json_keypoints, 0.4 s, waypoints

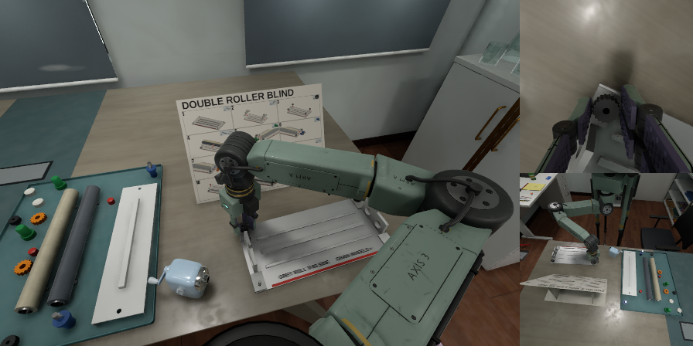R 606 59 785, 0 0 -100, 71 -71 0, 29. Base. Head 2 45. Camera 238 3 1345, 71 2 -70, 3 -100 0
{"arm": {"points": [605.5, 58.5, 905.4, 588.4, 75.8, 785.4, 622.9, 41.2, 785.4]}, "base": [0.0, 0.0, 0.000], "head": [0.031, 0.780]}

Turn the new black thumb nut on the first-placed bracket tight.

{"arm": {"points": [605.4, 58.5, 905.0, 591.4, 69.6, 784.9, 619.6, 47.3, 785.0]}, "head": [0.033, 0.781]}
